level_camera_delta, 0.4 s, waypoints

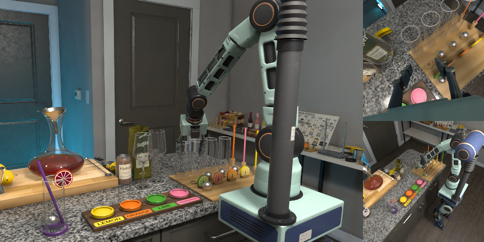R 44 323 1216, -4 84 54, 99 -5 15, 73. Base. Camera 1397, 0 16 99, 100 -2 0

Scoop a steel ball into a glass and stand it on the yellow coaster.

R469482536525518508500 B500500500
